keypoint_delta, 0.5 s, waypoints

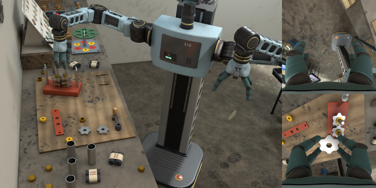R -347 837 1373, 0 100 -1, 5 1 100, 40, tips 19 -27 130, 19 28 131, -19 29 131, -19 -29 131. L 397 687 994, 0 100 0, -92 0 40, 112, tips 19 66 131, 19 -66 131, -19 -66 131, -19 66 131. Base. Camera 1051, 4 59 81, 100 -6 0

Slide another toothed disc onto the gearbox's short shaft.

R452493543499500517497499487t500514496i500477493m500476493r500523493 L500500500500500500500500500 B500500500
